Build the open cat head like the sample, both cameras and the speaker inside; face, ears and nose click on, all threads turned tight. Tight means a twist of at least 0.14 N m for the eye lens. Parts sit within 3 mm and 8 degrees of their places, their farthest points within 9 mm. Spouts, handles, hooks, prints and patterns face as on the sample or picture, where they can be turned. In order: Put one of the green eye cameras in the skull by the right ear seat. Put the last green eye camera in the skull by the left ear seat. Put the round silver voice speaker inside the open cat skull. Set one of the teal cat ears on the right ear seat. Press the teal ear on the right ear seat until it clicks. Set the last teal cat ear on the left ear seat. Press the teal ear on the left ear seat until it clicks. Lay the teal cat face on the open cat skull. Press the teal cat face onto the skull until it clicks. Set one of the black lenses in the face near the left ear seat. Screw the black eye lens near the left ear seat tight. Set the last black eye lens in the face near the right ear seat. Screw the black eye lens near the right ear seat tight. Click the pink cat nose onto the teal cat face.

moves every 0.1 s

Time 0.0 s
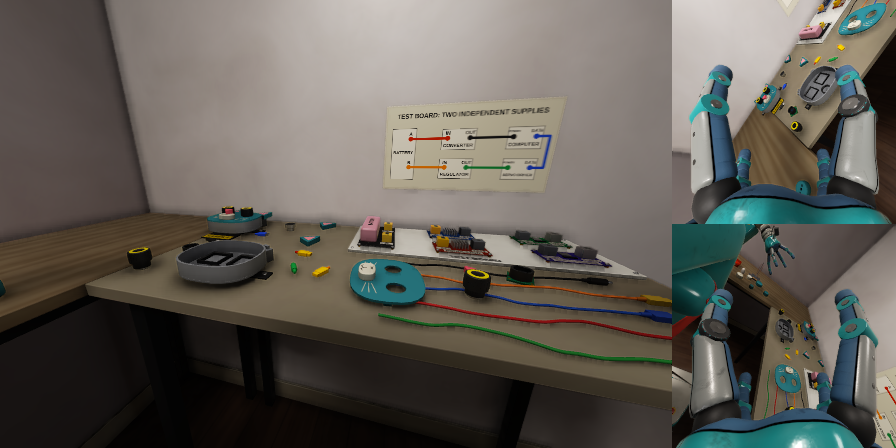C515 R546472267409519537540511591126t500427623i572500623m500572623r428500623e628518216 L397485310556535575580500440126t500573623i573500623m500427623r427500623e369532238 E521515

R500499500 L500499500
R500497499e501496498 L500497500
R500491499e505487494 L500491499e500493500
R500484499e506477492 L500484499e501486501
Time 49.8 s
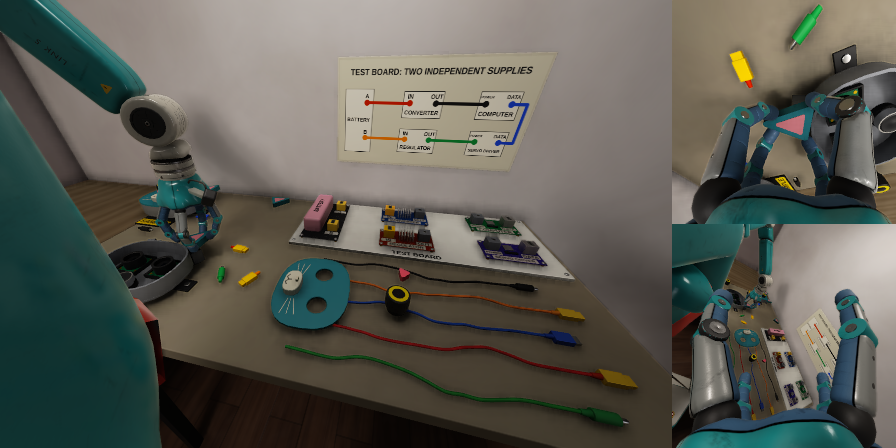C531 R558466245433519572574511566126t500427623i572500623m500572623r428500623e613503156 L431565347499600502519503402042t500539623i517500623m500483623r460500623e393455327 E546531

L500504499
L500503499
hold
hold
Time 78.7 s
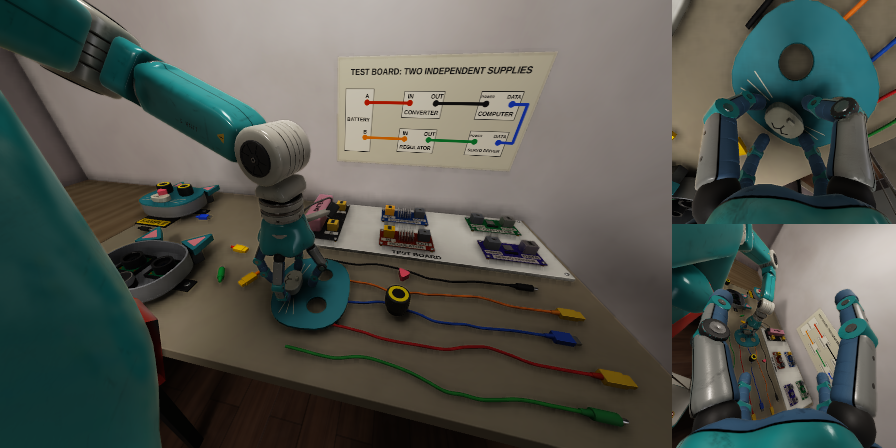C531 R558466245433519572574511566126t500427623i572500623m500572623r428500623e613503156 L482572323500600502599500486053t500533623i534500623m500467623r467500623e419490343 E546531

Lt500495500i495500500m500505500r505500500
Lt500495500i495500500m500505500r505500500
Lt500495500i495500500m500505500r505500500
Lt500495500i495500500m500505500r500500499
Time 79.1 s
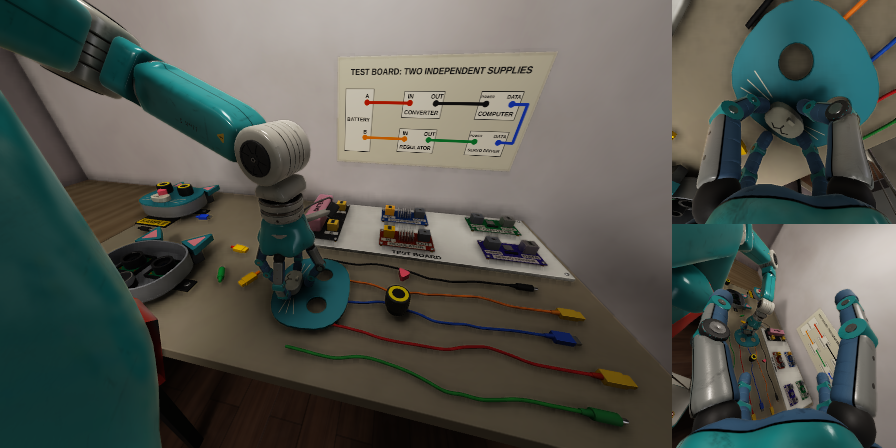C531 R558466245433519572574511566126t500427623i572500623m500572623r428500623e613503156 L482572323500600501599500486041t500527623i529500623m500472623r470500623e419490343 E546531

Lt500495500i500500499m500505500r499500500
Lt500495500m500505500
Lt500495500m500505500
Lt500499500m500505500
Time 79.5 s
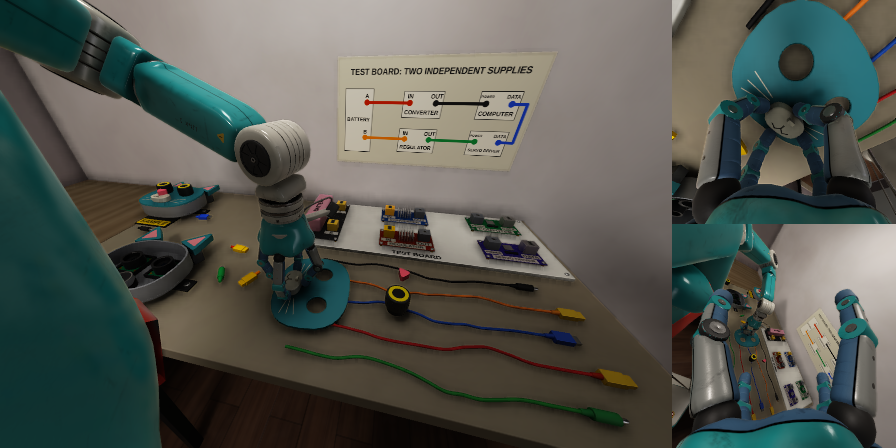C531 R558466245433519572574511566126t500427623i572500623m500572623r428500623e613503156 L482572323500600502599500486031t500522623i529500623m500478623r469500623e419490343 E546531

Lt500501500i501500500m500505500
Lt500498499i499500500m500501499r502500499
Lt500488495i486500496m500513494r516500495
Lt500479489i473500488m500525485r528500487
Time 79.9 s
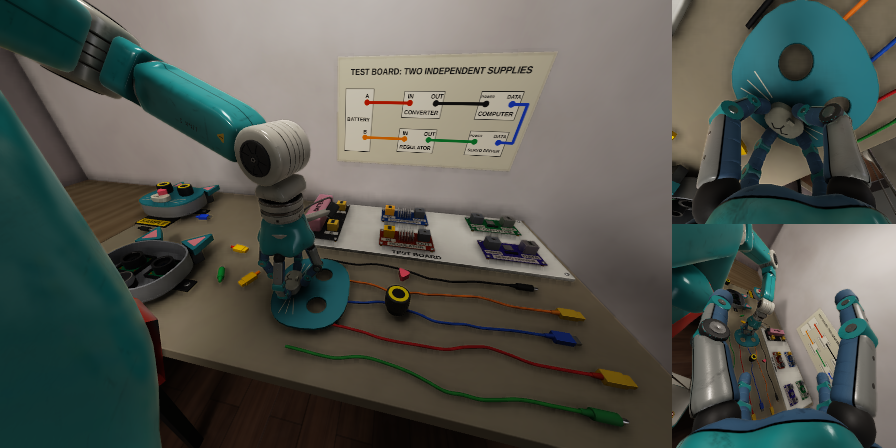C531 R558466245433519572574511566126t500427623i572500623m500572623r428500623e613503156 L482572323500600502599500486026t500520623i527500622m500481622r472500623e419490343 E546531

Lt500475485i467500482m500532478r534500481
L500499499m500531479
Li469500483m500530480r533500482
Lt500476486
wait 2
L499491500
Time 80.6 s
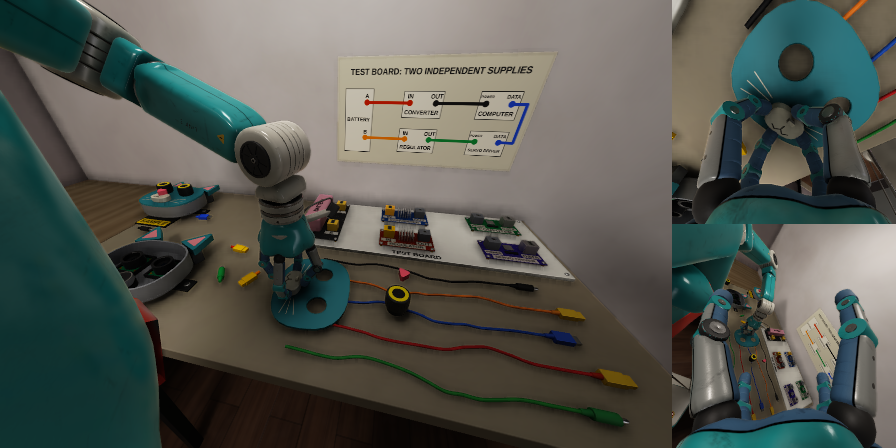C531 R558466245433519572574511566126t500427623i572500623m500572623r428500623e613503156 L482572322500600501599500486025t500520623i527500622m500482622r472500622e419491343 E546531

L498483501500499500500
L494473504500496500500
L486466507500491500500
L471465514500482500500
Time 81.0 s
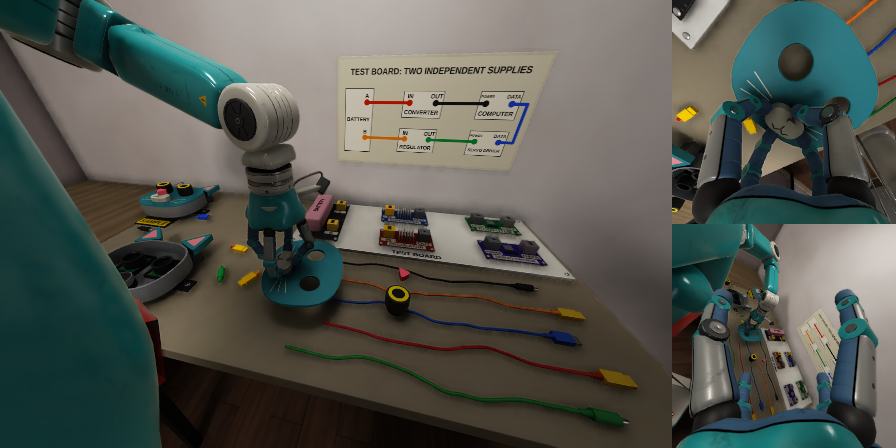C531 R558466245433519572574511566126t500427623i572500623m500572623r428500623e613503155 L477560325500600501600500496025t500520623i527500622m500482622r472500622e414482343 E546531

L457469518500473500500
L446479517500467500500
L441489514500465500500
L440495507500464500500
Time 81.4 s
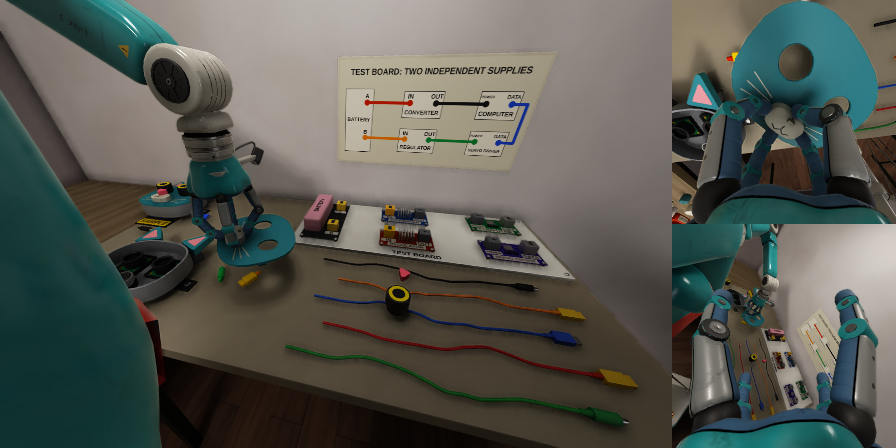C531 R558466245433519572574511566126t500427623i572500623m500572623r428500623e614503156 L454553332500600501590499544025t500520623i527500622m500482622r472500622e397460332 E546531

L439497501500463500500
L438498494500464500500i469501483r533501483
L438498488501464501500i469501483r533501483e492461467
L439498481501465501500i469501483r533501483e495467470
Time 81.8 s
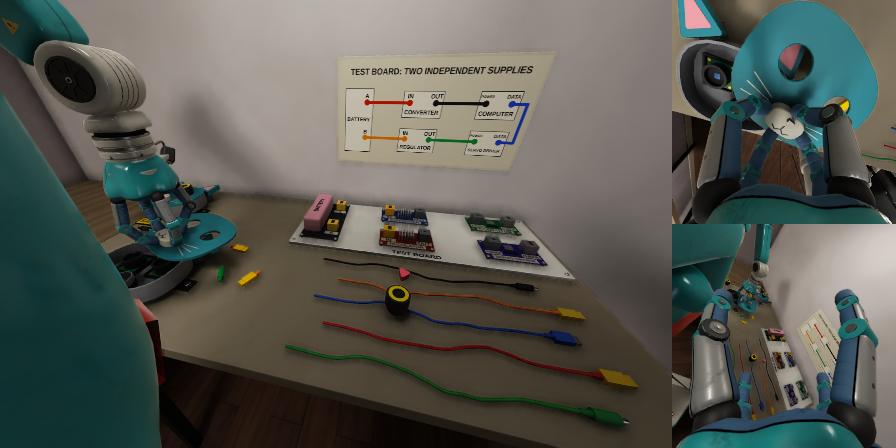C531 R558466245433519572574511566126t500427623i572500623m500572623r428500623e613503156 L427553328499600502554499584025t500520623i527500622m500482622r472500622e391441317 E546531

L444499478500468500500i469501483r533501483e498473474
L456501480500475500500i469501483r533502483
L471504485500483500500i469502483r533502483
L485506492500492500500i469502482r533502482
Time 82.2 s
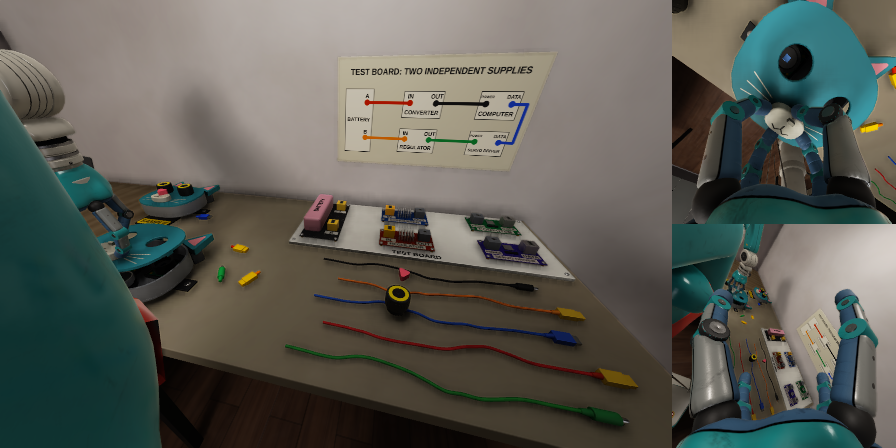C531 R558466245433519572574511566126t500427623i572500623m500572623r428500623e614503156 L411555321500600501523499597025t500520623i527500622m500482622r472500622e390433310 E546531

L495508497i469502482r533502482
L500507499i469502483r533502483
L500505500i469502483r533502483
L499502500501499501500i469502483r533502483
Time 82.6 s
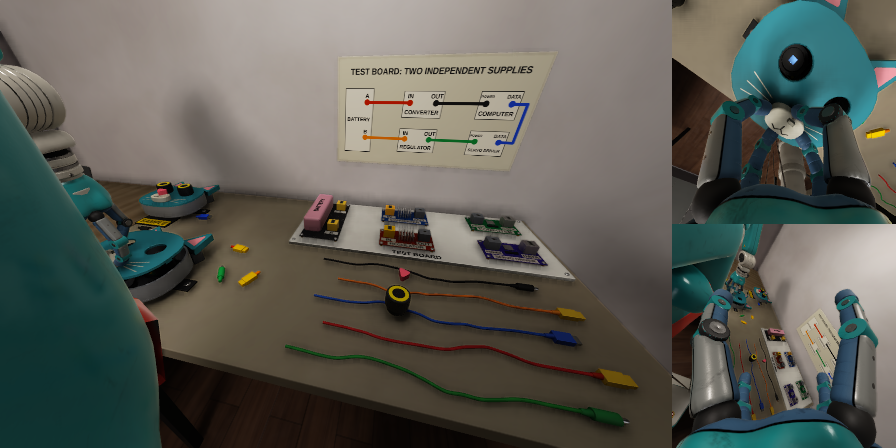C531 R558466245433519572574511566126t500427623i572500623m500572623r428500623e614503156 L410558320500600501523499597025t500520623i527500622m500482622r472500622e389436311 E546531

L500499500i469502483r533502483
L501498500500500500500i469502483m500529481r533502483
Li469502483r533502483
Li469502483r533502483
Li469502483r533502483
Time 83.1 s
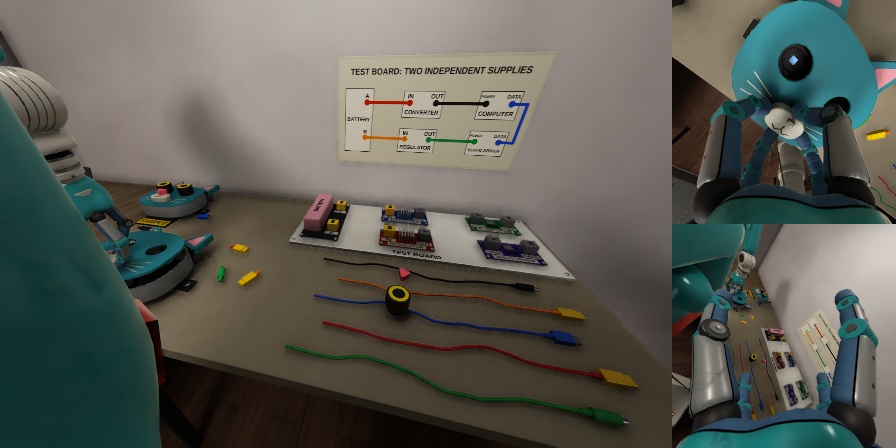C531 R558466245433519572574511566126t500427623i572500623m500572623r428500623e614503156 L410558320499600501522499597025t500520623i527500622m500482622r472500622e389436311 E546531

L499500499501500499500i469502483r533502483
L500503499502500498500i469502482r533502482
L500505499i469502482r533503482
L500506500501499499500i469503482r533503482
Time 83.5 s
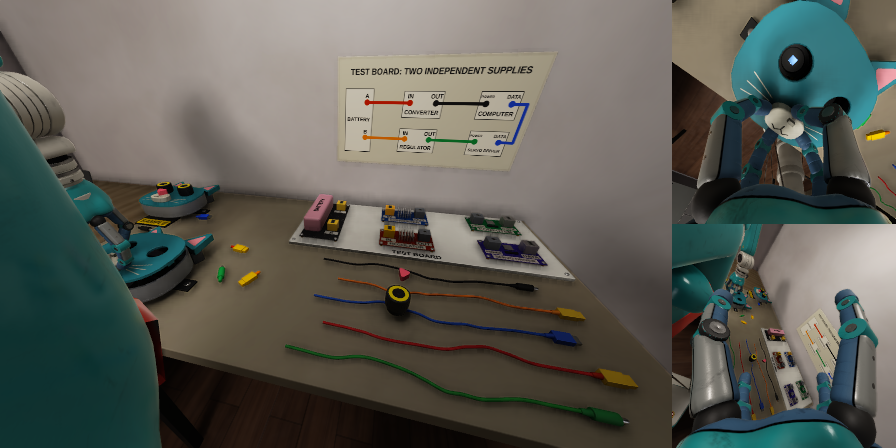C531 R558466245433519572574511566126t500427623i572500623m500572623r428500623e614503156 L410560320501600503522497597025t500520623i527500622m500482622r472500622e389438312 E546531

L500506500501499499500i469503482r533503482
L499505499i469503482r533503482
L499503500i469503482r533503482
L500501500i469503482r533503482
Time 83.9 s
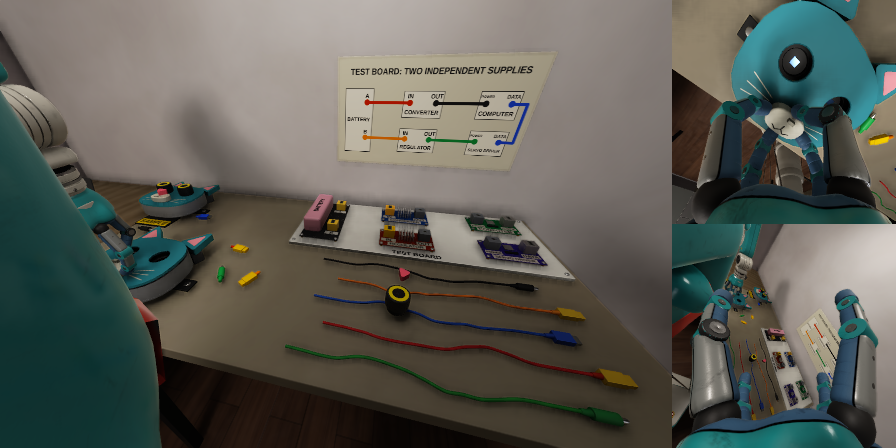C531 R558466245433519572574511566126t500427623i572500623m500572623r428500623e614503156 L410563320502600503522496598025t500520623i527500622m500482622r472500622e388441313 E546531

Li469503482r533503482
L500499500i469503482r533503482
Li469503482r533503482
Li469503482r533503482
L500500500t500481490i476502488m500523487r526502488
Lt500493497i491501497m500508496r509501497
Lt500501500i501500500m500499500r499500500
Lt500502500i502500500m500498500r498500500
Lt500503500i502500500m500497500r497500500
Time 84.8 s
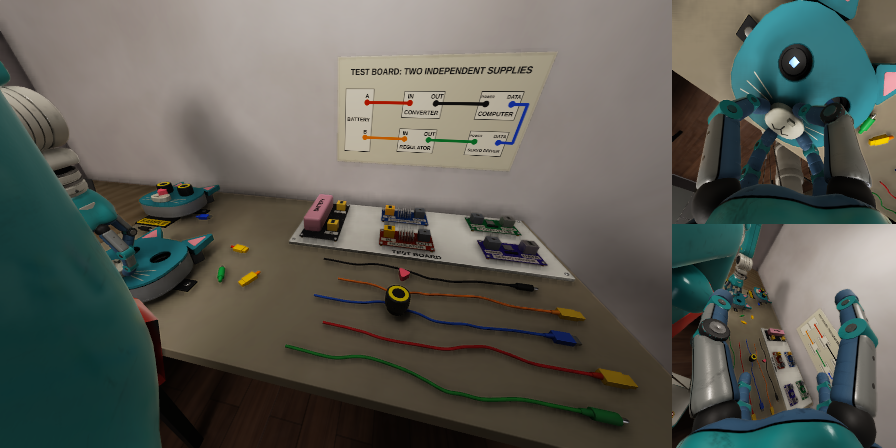C531 R558466245433519572574511566126t500427623i572500623m500572623r428500623e613503156 L410563320502600503522496598029t500522623i529500622m500480622r470500623e388441314 E546531

Lt500504500i503500500m500496500r497500500
Lt500515500i513500501m500483501r488500500
Lt500520500i519500501m500478501r483500500
Li514500501r488500501
